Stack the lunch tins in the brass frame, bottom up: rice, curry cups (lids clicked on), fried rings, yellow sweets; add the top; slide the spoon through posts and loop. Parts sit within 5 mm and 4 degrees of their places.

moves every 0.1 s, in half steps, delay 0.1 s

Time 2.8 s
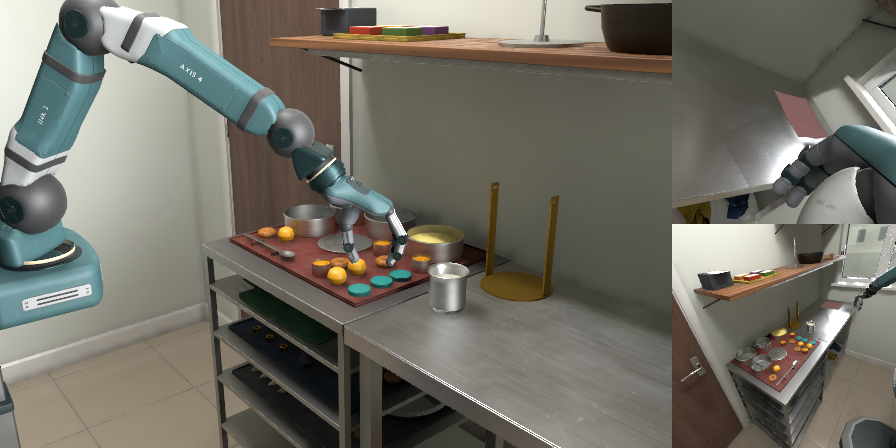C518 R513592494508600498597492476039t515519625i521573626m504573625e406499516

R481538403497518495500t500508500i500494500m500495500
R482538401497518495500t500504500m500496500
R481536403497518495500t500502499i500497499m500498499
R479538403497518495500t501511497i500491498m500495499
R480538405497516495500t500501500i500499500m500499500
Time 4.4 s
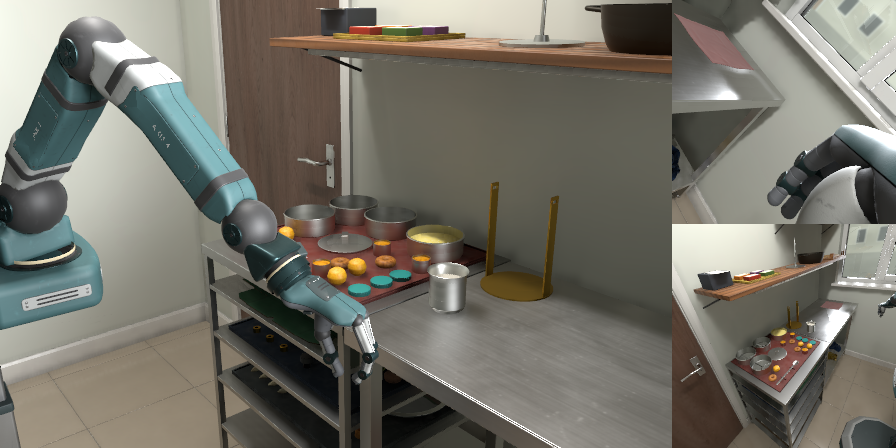C518 R505611447515598491584482449021t515528624i521565626m504565625e412508498

B500500510
B500500522
B500500534
R501500503 B500500544
B500500553
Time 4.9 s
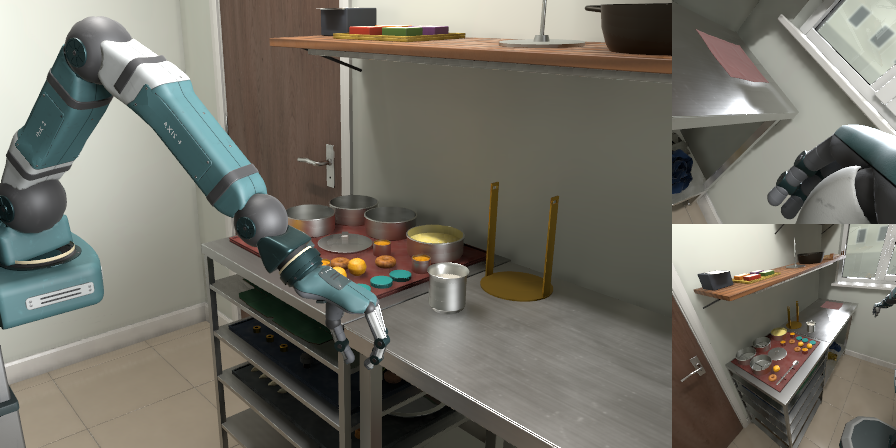C518 R511611462516598492589482457021t515528624i521565626m504565625e414508504

B500500562
R499500502 B500500569
B500500574
R499498502500500500500 B500500578
B500500579
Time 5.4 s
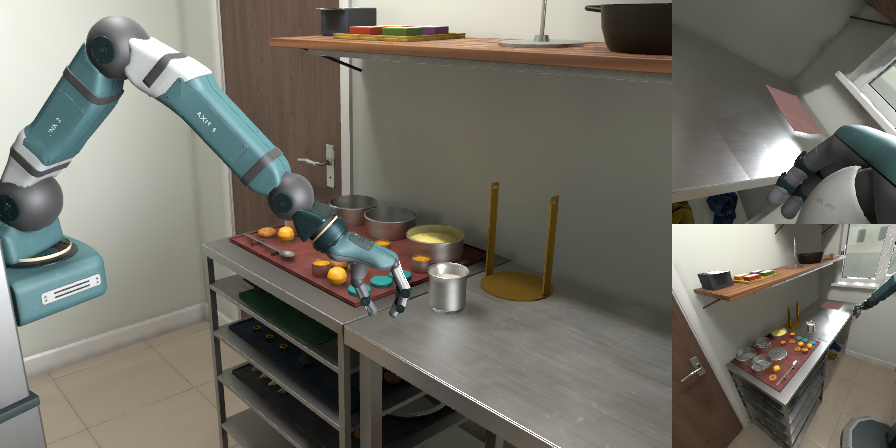C518 R520611505517598497597482482021t515528624i521565626m504565625e415508520

B500500579
B500500578
B500500575
B500500569
B500500563
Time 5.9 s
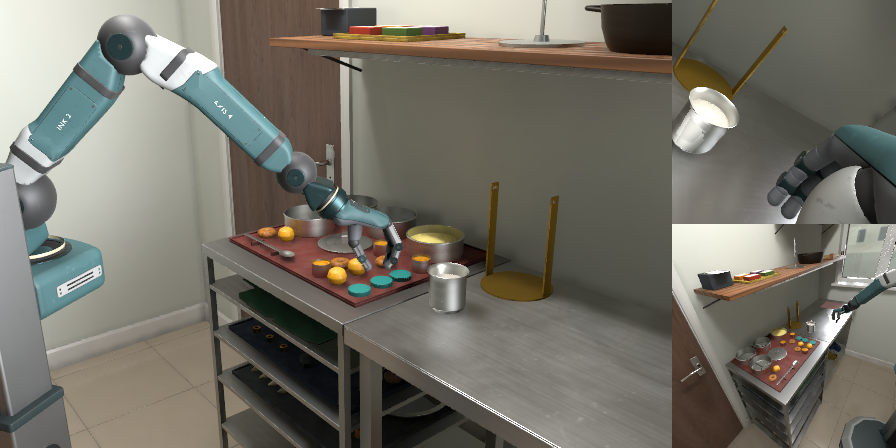C518 R517611552517598502598482510021t515528624i521565626m504565625e412508538

R500500500 B500500554
B500500545
B500500535
R501500498 B500500524
B500500512
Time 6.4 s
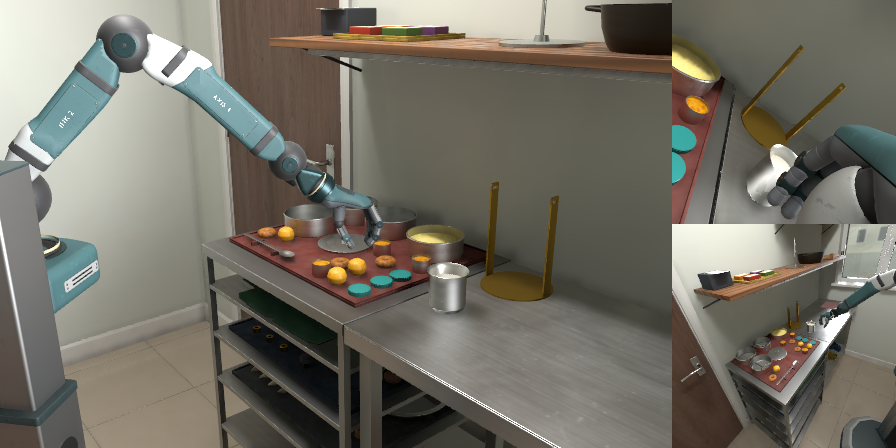C518 R509611577517598504595482525021t515528624i521565626m504565625e408508546

R501500498 B504500503
B513500500
B526500499
B539500499
B549500499
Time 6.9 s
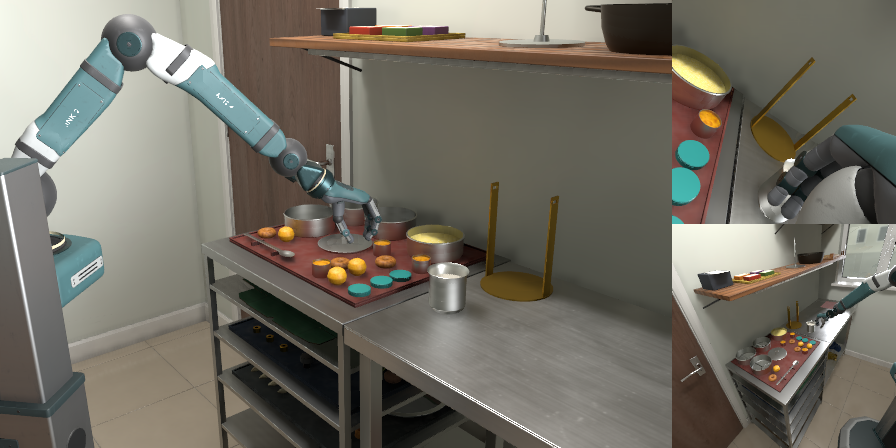C518 R511611587517598505595482525021t515528624i521565626m504565625e409508557

B557500500
B562500500
B564500500
B563500500
R501500498 B559500500
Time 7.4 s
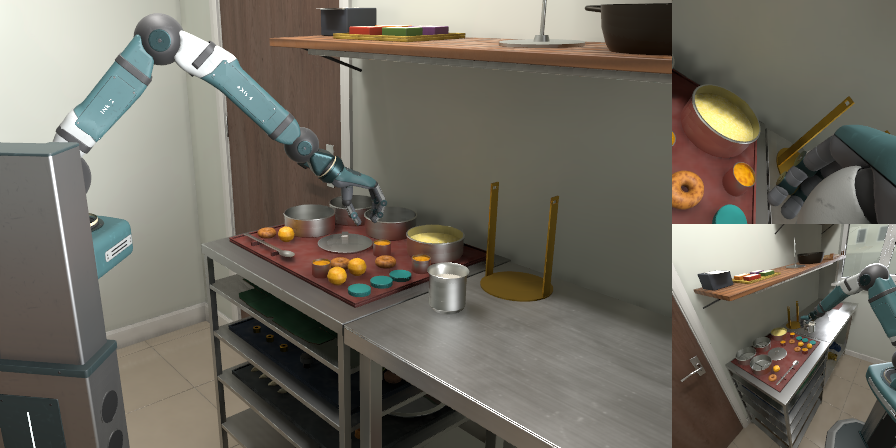C518 R516611620517598504595482525021t515528624i521565626m504565625e414508589

B553500500
B543500501
B533500501
B520500500
hold
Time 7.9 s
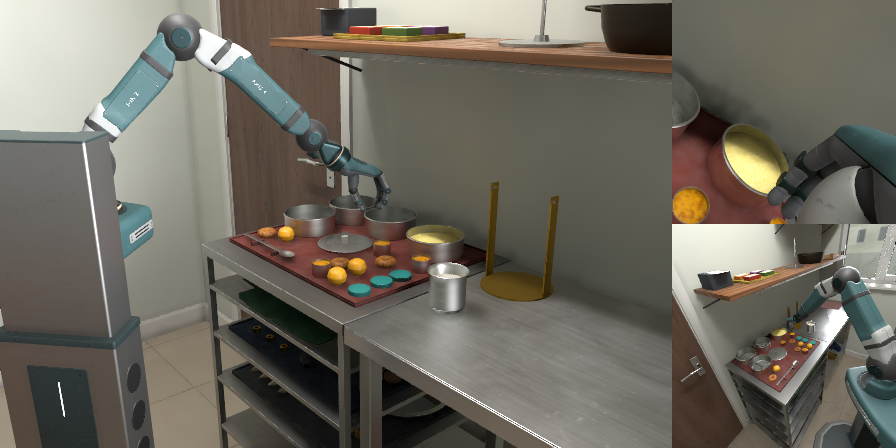C518 R519611641517598504595483525021t515528624i521565626m504565625e417508610

hold
hold
hold
hold
hold
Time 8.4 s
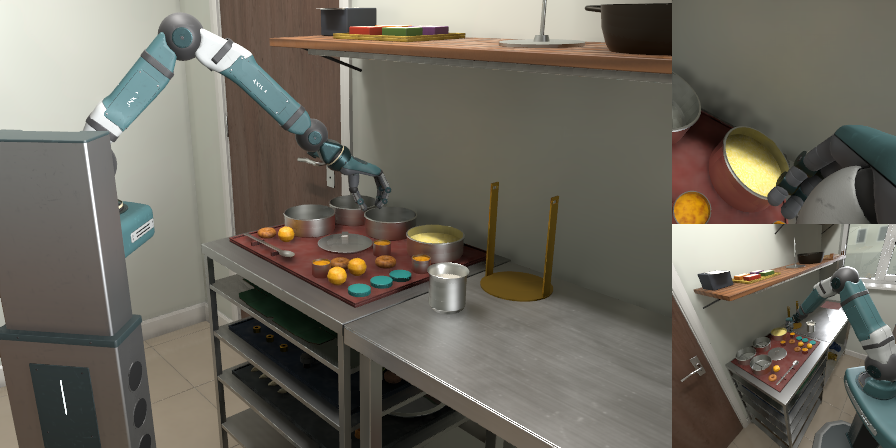C518 R519611641517598504595482525021t515528624i521565626m504565625e417508610

hold
hold
R509508505502500492500
R518516508505500485500
R528524511505500478500
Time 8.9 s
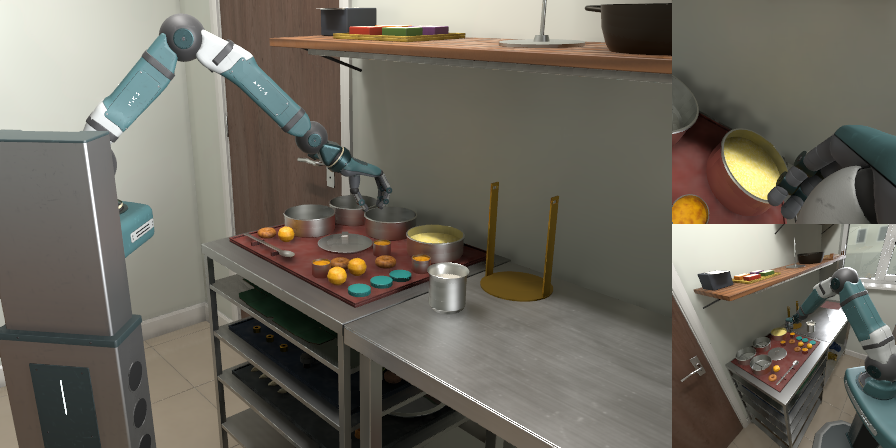C518 R521612642522597506594477525021t515528624i521565626m504565625e419510610

R535530514507498473500
R541532516508500469500
R543536516509500467500
R542538518509500465500
R542538518509500465500
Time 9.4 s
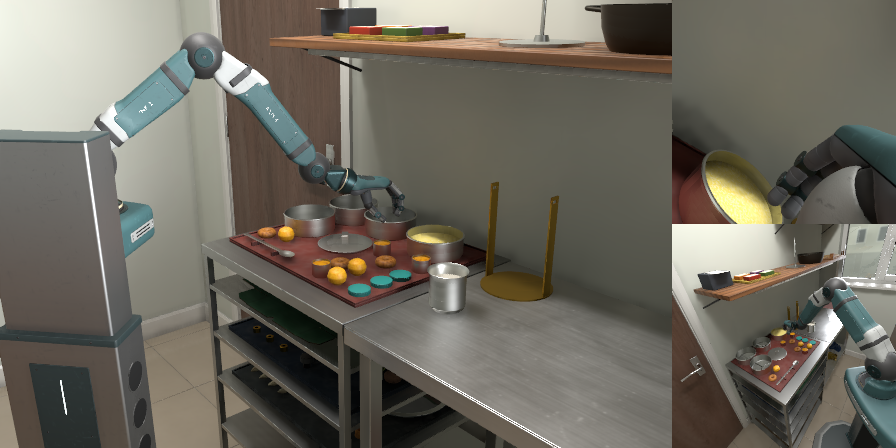C518 R533621646548587513584450523022t515528624i521565626m504565625e430522614

R541536517510500470500
R537532514509500471500
R528524511506500477500
R518518508503500484500
R509508505503500490500
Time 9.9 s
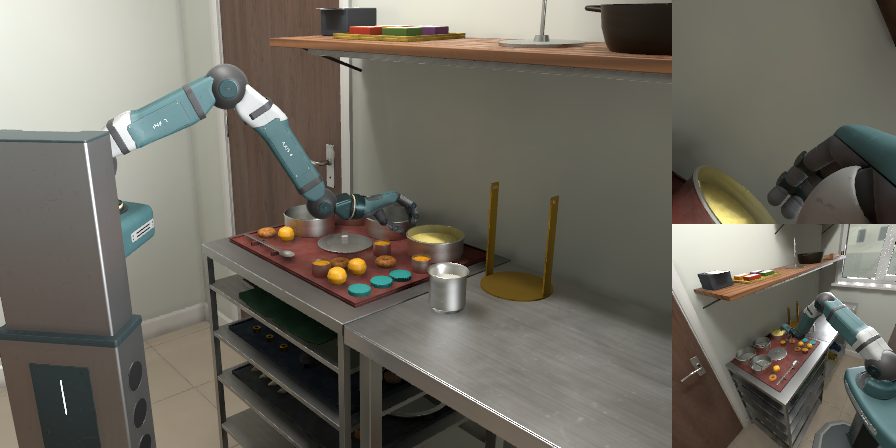C518 R542628650566573518570432520022t515528624i521565626m504565625e439537617

hold
hold
hold
R500522500
R500544500
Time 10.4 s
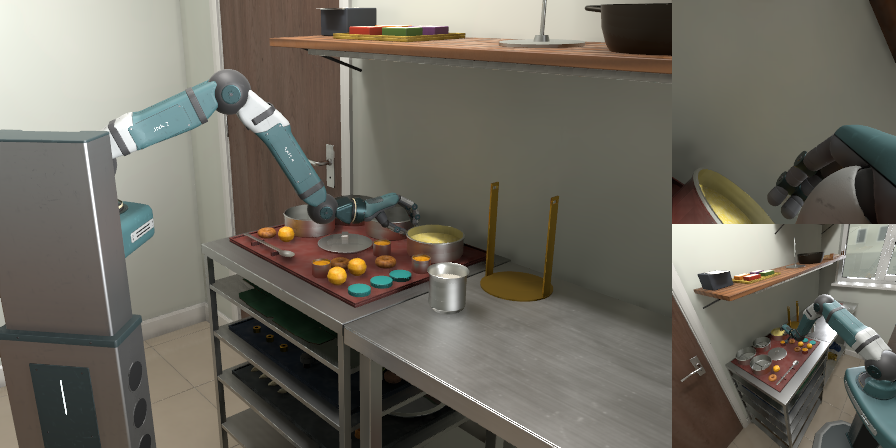C518 R542630650567572519569430519021t515528624i521565626m504565625e440539617

R500552500
R500544500
R500526500
hold
hold
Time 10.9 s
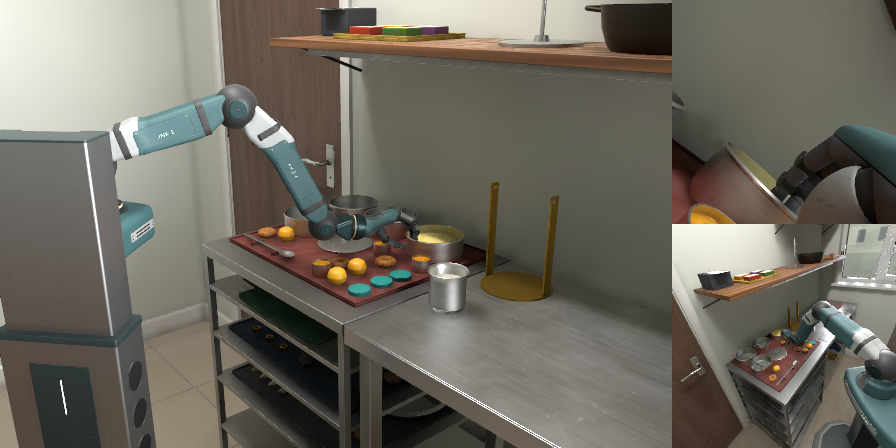C518 R543639650567572519569430519022t515528624i521565626m504565625e442547618

hold
Rt500506500i500495500m500495500
hold
Ri500494500m500495500
Rt500505500i500494500m500495500
Rt500504500i500494500m500495500
Rt500504500i500499500m500495500
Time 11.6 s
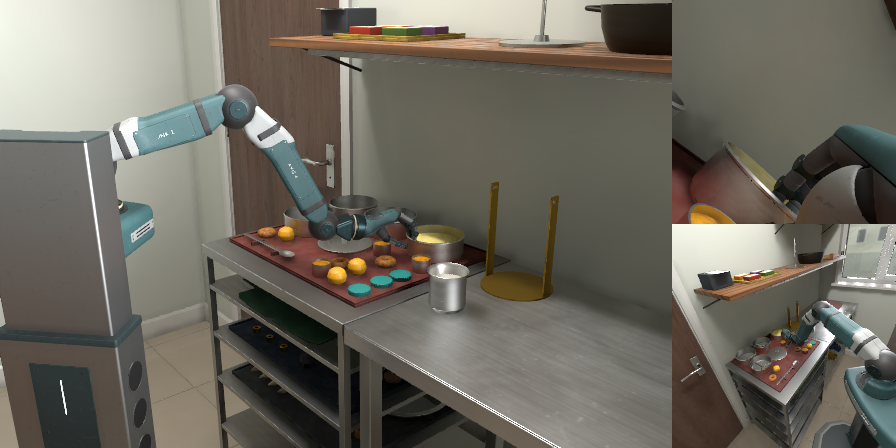C518 R543639650567572519569430519009t515535625i521559626m504559626e442547618

Rt500501500i500496499m500499500
Rt501508497i499491497m500498498
Rt502515494i499486495m500495497
Rt502520491i499484493m500493496
Rt502518493
Ri499484494m501493497
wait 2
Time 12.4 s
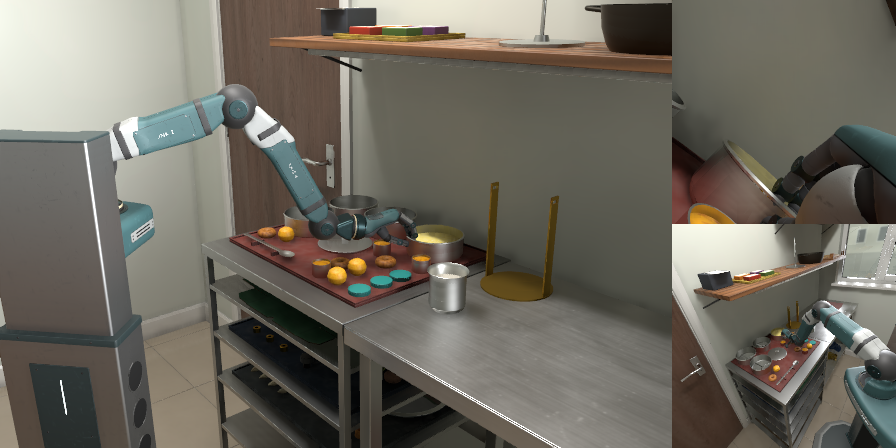C518 R543639650567572519570431519002t516540623i522557625m504556625e442546618

R498490499501500496500
R498478499502500494500
R498464499501500492500
R497454497501500490500
R493452483502502492500
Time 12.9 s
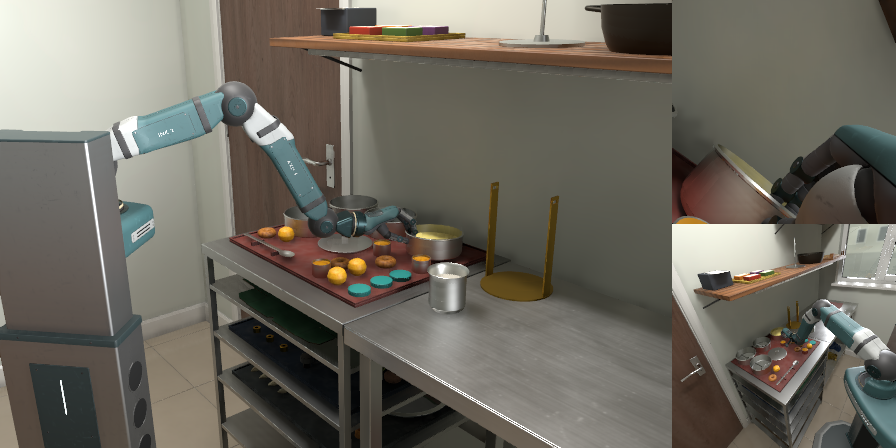C518 R542634650568570519568429519003t514539624i522556626m505557626e441543617

R492452468502504494500
R491454451501506496500i498487494m500491495
R490452440501508496500
R493452430501510498500
R496454423501512498500
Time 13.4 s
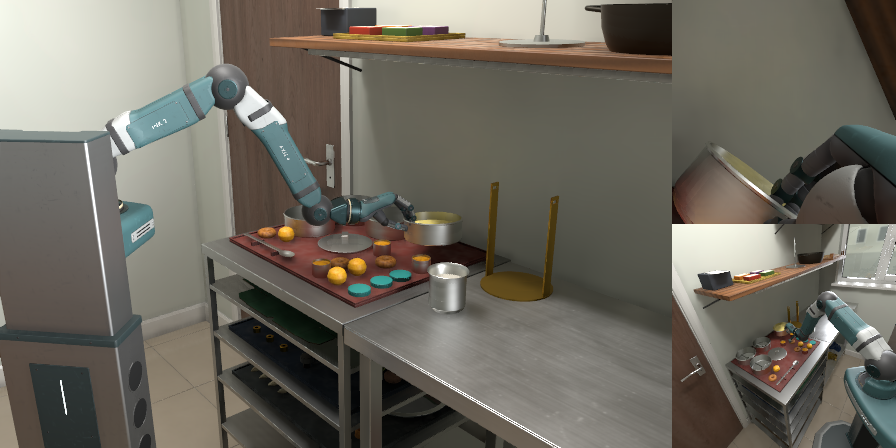C518 R540622638571569515567427515003t514538624i522555625m505557626e437531611

R502456417501514496500
R506462416501514496500t505518493
R515468416501514498500
R521474416501514498500
R531482418501514496500
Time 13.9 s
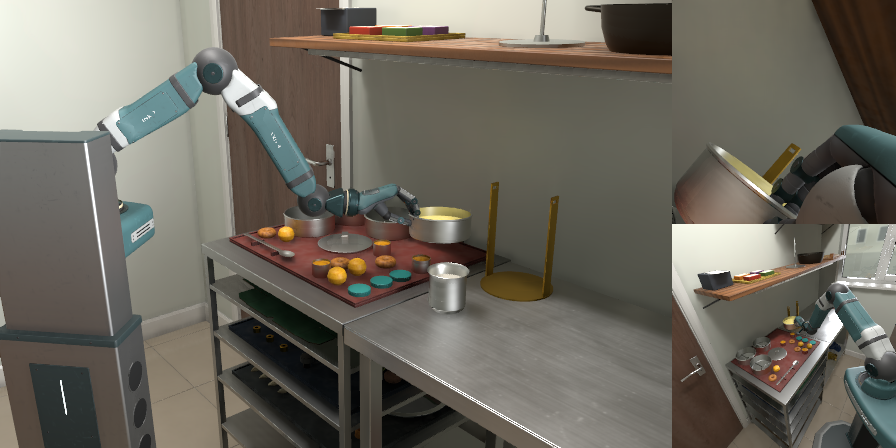C518 R542613616572569507569428506003t514538624i522556625m505557626e434525601

R541490421501514496500
R555498429499512497500
R565502441499508497500
R572502460499506497500t506518493m500491495
R574500480
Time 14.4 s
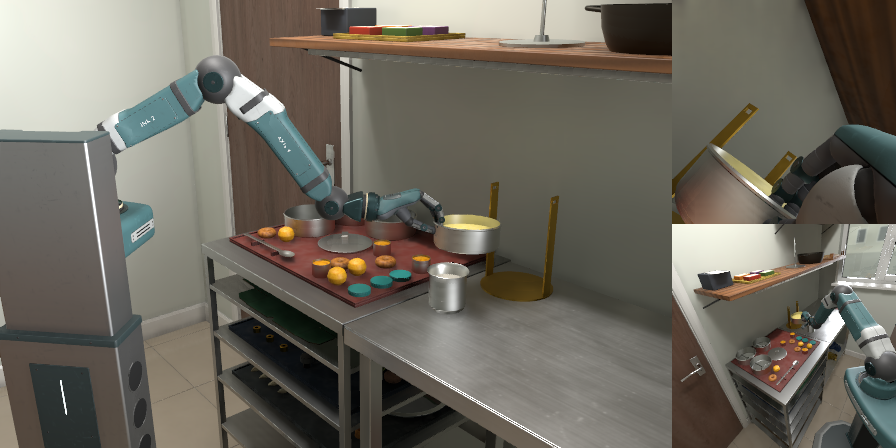C518 R557613598572569499569428500003t514539624i522556625m505557626e440533595

R567494495
R555490505501500496500
R541488509
R530488510
R516490507499498496500
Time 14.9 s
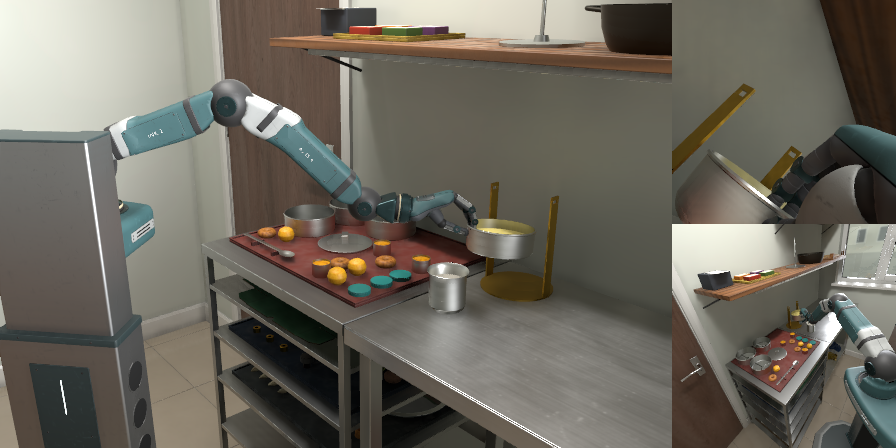C518 R572612597572569499569428499003t514539624i522556625m505557626e444543595

hold
hold
R498496499
R500496500501500496500
R507494504t507518493
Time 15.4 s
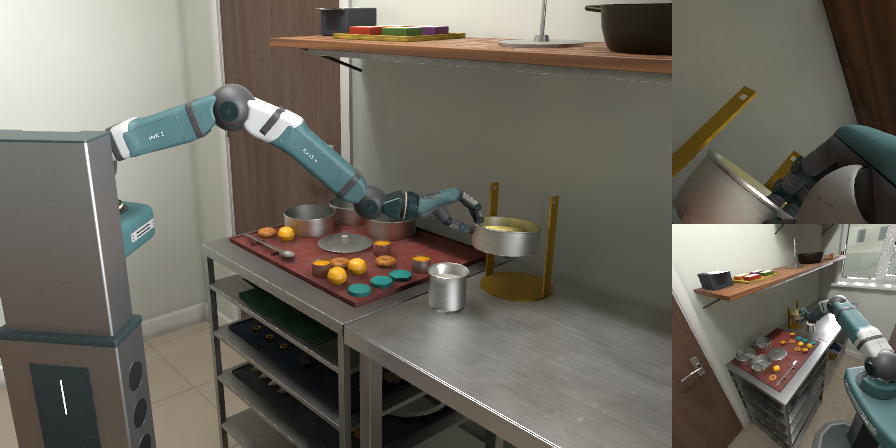C518 R574611598573569499569427499003t514539624i522556625m505557626e444544595

R515490511499498496500
R524488518
R529490522499498496500
R532492525501496496500
R528500524
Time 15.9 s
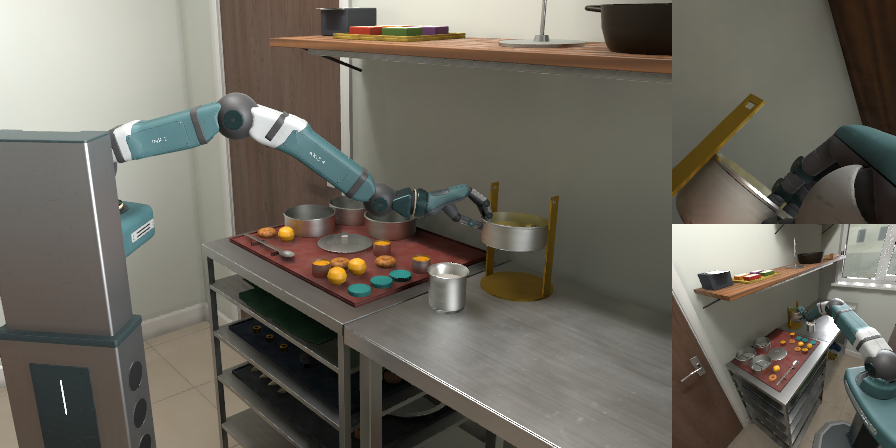C518 R581610602573568501568427501003t515538624i522556625m505557626e447550597

R518514516
R508528507t507518493m500491494
R501536503
R498540499499500496500
R496542499
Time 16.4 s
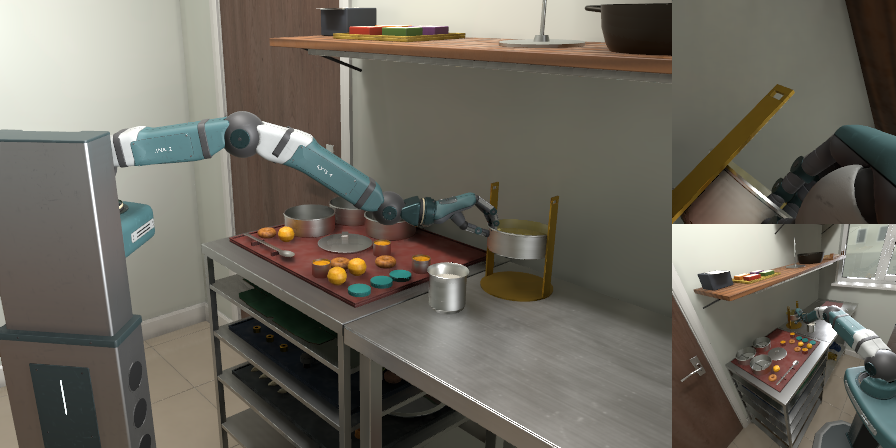C518 R584618605573568502568427502003t515538624i522556625m505557625e449560598

R498542499
R498540499
R498542499
R498540499
R496538499
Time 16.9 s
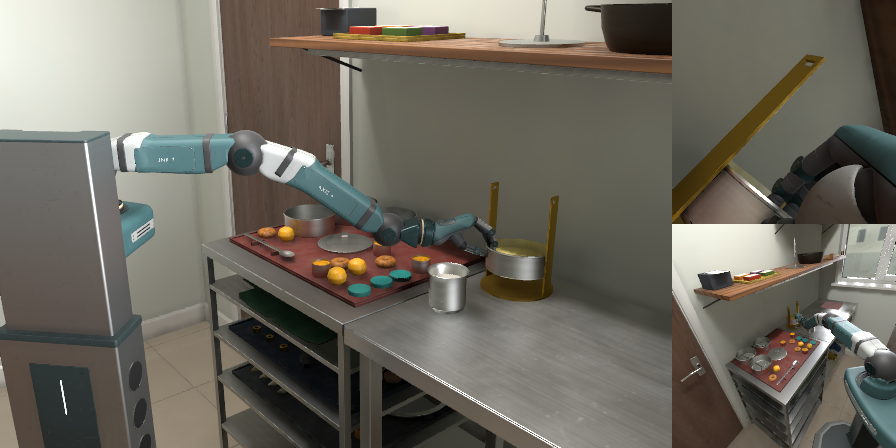C518 R584631604573568502568427502003t515538624i522556625m505557625e450571598

R496532499
R498526499
R498520499
R498514499
hold
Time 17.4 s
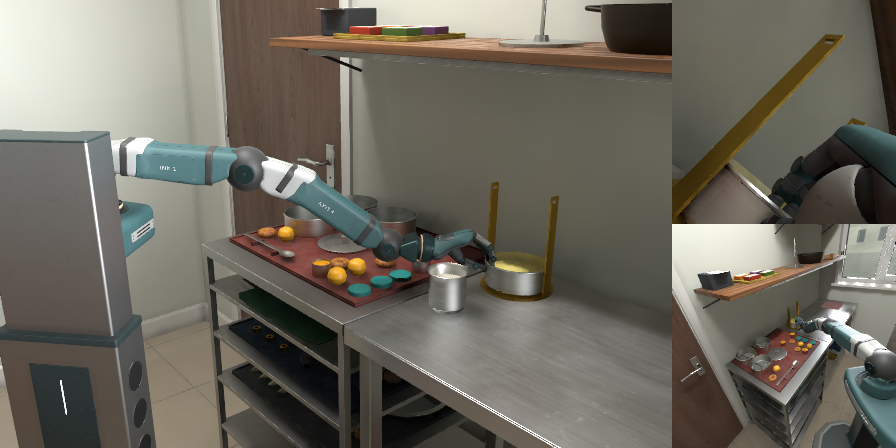C518 R584638604573568502568427501003t516538624i522556625m505556625e450578598

hold
hold
R499492502
R499490502
R499494502
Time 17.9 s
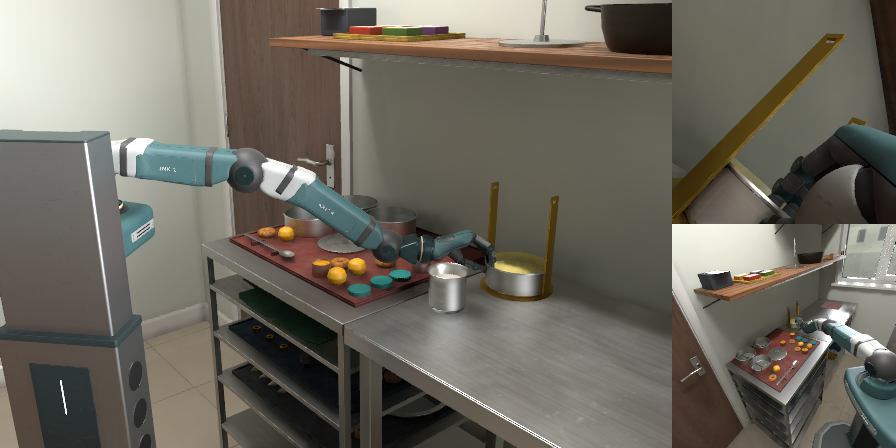C518 R584638605573568502568427502003t516538624i522556625m505556625e450578598

R499502502
hold
hold
hold
R498500499500500500500t504514495i499490496m500493496
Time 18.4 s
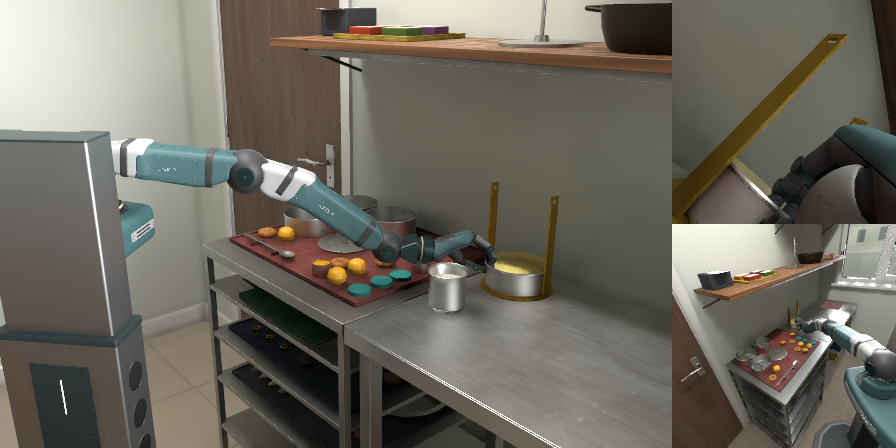C518 R584638605573568502568427502003t516538624i522556625m505556625e450579598

Rt501505499i499496499m500498499
Rt500499500i500501500m500501500
Rt500497500i500503500m500504500
Rt500495500i500505500m500505500
Rt500492500i500509500m500508500
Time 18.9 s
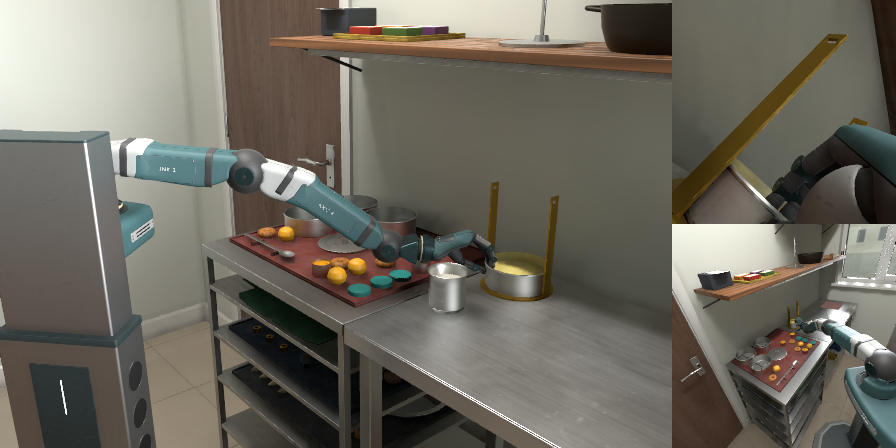C518 R584638605573568502568427502010t516534624i522559625m505560625e450579598

R500502500t499492500i500507500
Rt499495500
Rt499499500m499501500
Ri499500500
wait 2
R500480500t500504499i500498499m500499499
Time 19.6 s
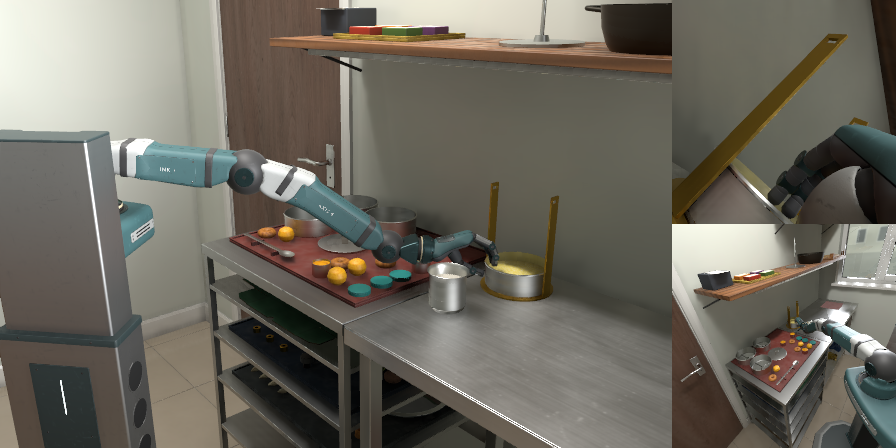C518 R584638605573568502568427502022t515528624i521566625m504566625e450579598

R500460500t501514496i500491497m500495498
R497444501t501505499i500497499m500498499
R496438501t502515496i500491498m500495499
R489422501t503522490i499485494m501492497
R482408498t499494502i500502501m500500501
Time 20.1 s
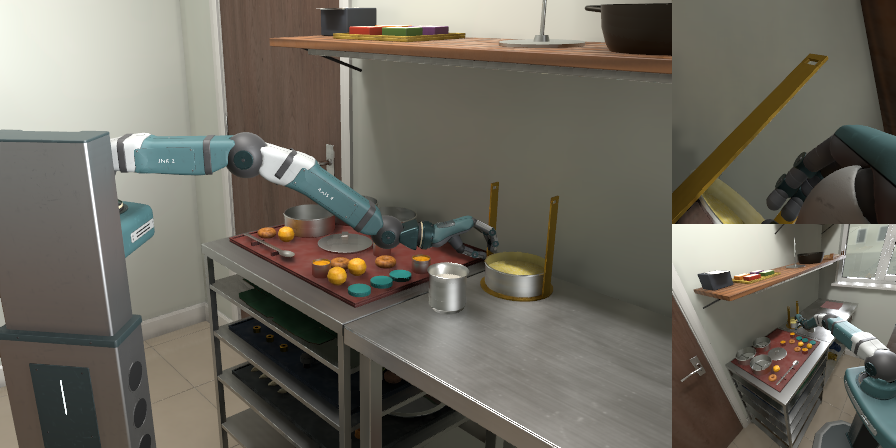C518 R583626605574568502568426502004t516540621i521558623m504561624e449563598

R475398498t499497502i500502501m500500501
R473398498t499487505i501506503m500504503
R473398498
R473398498
R473396500
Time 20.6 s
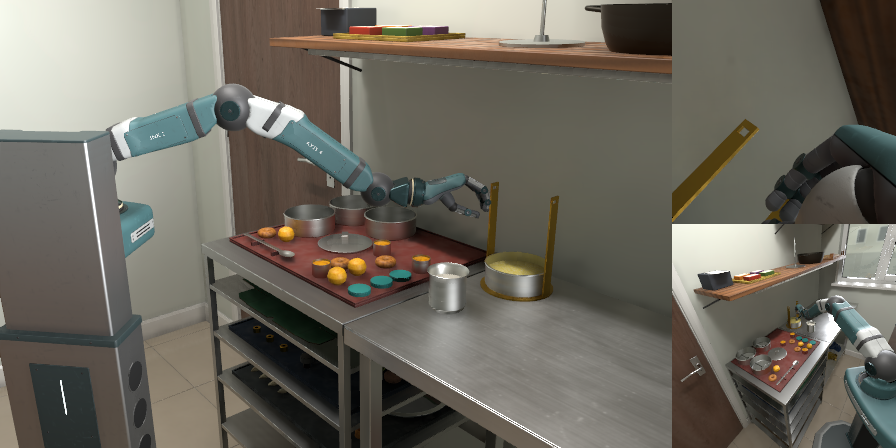C518 R576599604574568502568426502012t515534624i521561625m504561625e442537598

R473398500
R475404500t500499500
R477416499
R483434501
R487452500
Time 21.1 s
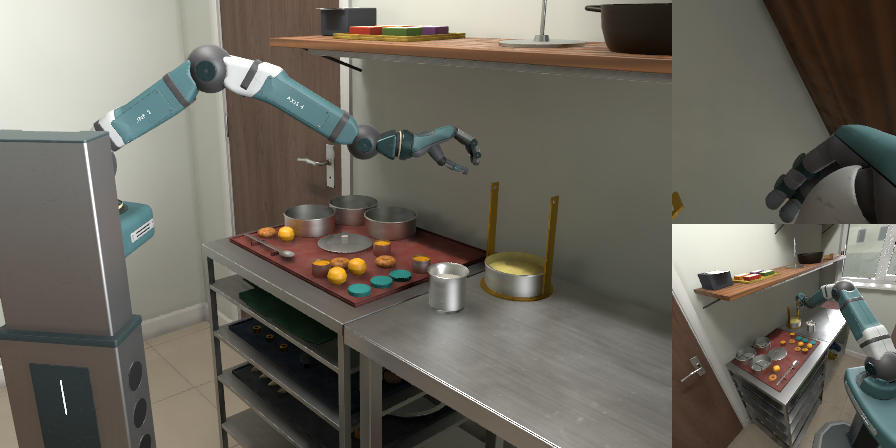C518 R570574604574568502568426502014t515532624i521561625m504561625e431521597

R494476500
hold
hold
hold
B500500505
B500500515
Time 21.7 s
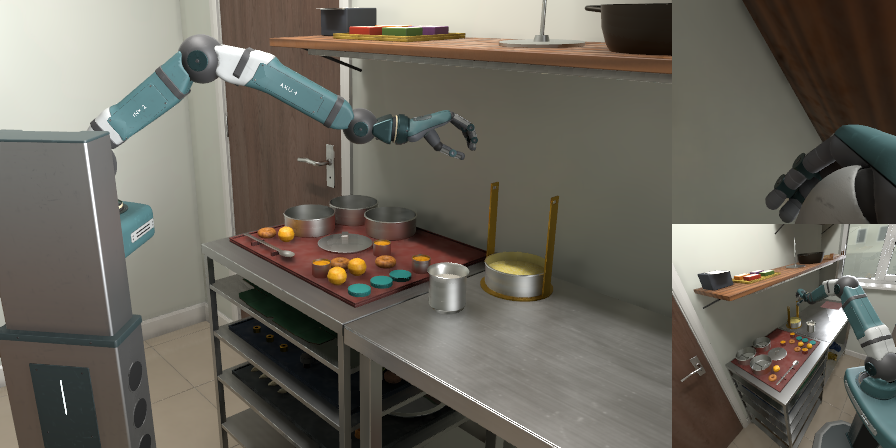C518 R569569604573568502568427502014t515532624i521561625m504561625e430519598

B500500526
R499500504 B500500536
B500500545
R499498502 B500500554
B500500562
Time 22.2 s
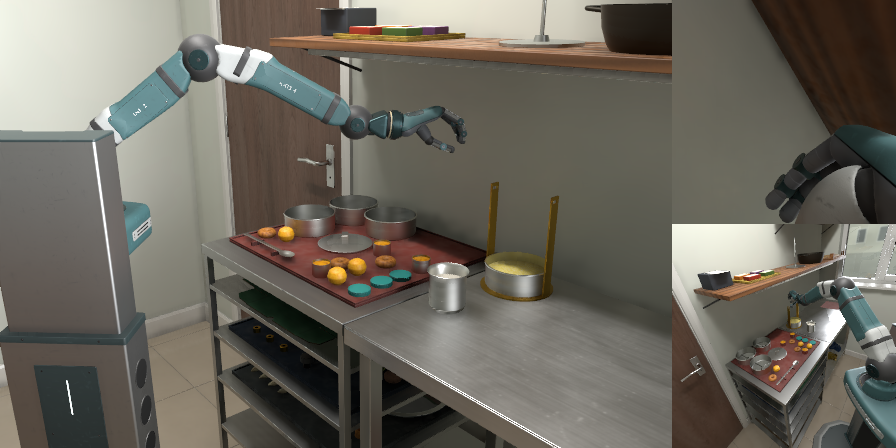C518 R564569630573568511567427510014t515532624i521561625m504561625e427519607

R499500502 B500500568
B500500574
B500500578
B500500580
B500500581
